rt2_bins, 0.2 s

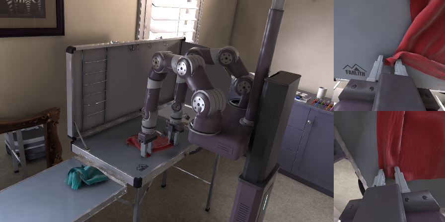R 368 -101 803, 0 0 -100, 100 -4 0, 29. L 393 106 806, -1 0 -100, -3 -100 0, 33. Base. Camera -389 1166 1580, 51 -78 -37, -81 -58 11

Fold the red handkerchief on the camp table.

0 128 129 135 128 128 128 177 128 129 135 128 128 128 164 128 128 128
